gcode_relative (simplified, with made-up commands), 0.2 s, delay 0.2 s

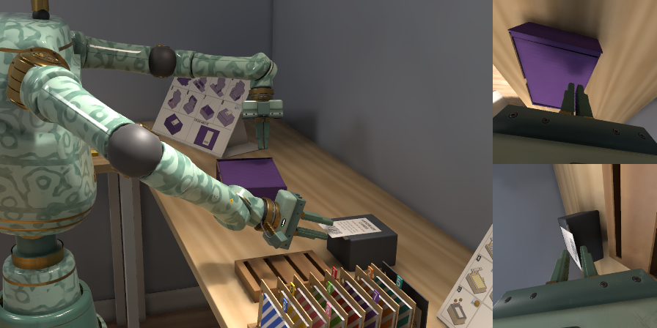R 618 -363 81, 94 6 -33, -33 -2 -95, 22. L 606 109 130, -4 -35 -94, 99 -13 0, 5. Base. Camera 161 -1582 647, 22 92 -31, 97 -23 1

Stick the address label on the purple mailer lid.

T1 G91 G1 X-0.1 Y0.1 Z-0.8 A0.0 B0.0 C0.0 S0.0
T2 G91 G1 X0.0 Y0.0 Z0.0 A0.0 B0.0 C0.0 S7.4
